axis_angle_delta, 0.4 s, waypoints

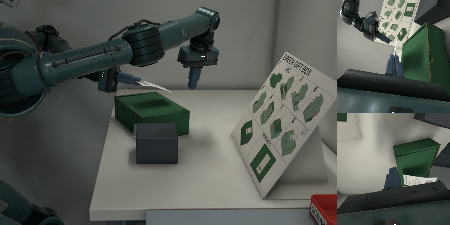R 582 -119 160, -1 30 -95, -100 -3 0, 0. L 452 15 152, 68 -72 -12, -17 0 -98, 0. Base. Camera -55 -1264 487, 42 86 -30, 90 -43 2

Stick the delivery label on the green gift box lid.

right position: 0.0 0.0 0.0
left position: -0.8 0.9 -3.7; rotation: 0.00 -0.01 1.00 1.3; gripper: 0.0
base: 0.0 0.0 0.0
